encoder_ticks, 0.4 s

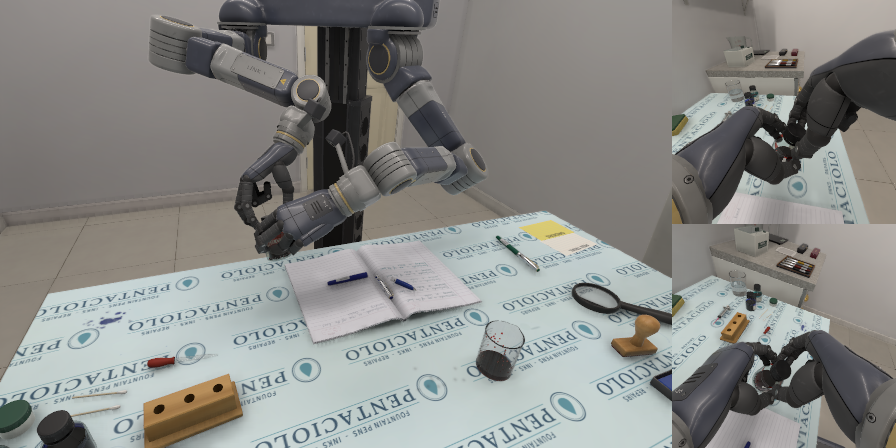R joints -14 93 -106 78 57 -90 150, 499 126 176, 27 30 -91, 70 -71 -3, 37, tips 12 21 124, 24 73 126, 7 73 125, -10 41 60, -22 39 55. L joints 65 45 -75 92 84 -58 -4, 510 141 145, -8 -60 -80, -92 36 -17, 38, tips 20 -20 124, 24 -73 125, 5 -73 125, -10 -43 56, -22 -42 51. Torso joints 551. Camera 967 453 483, -80 -34 -49, -40 91 2
1886,3107,843,2935,2695,1024,3759,37,12,21,124,24,73,126,7,73,125,-10,41,60,-22,39,55,2788,2562,1194,3097,2999,1391,2006,38,20,-20,124,24,-73,125,5,-73,125,-10,-43,56,-22,-42,51,551

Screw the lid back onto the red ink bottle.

1904,3128,863,2968,2706,1001,3756,54,14,12,125,23,82,126,7,82,125,-10,40,65,-22,39,59,2784,2560,1194,3092,2999,1392,2003,23,18,-49,115,23,-60,122,6,-60,120,-11,-43,56,-22,-42,51,551
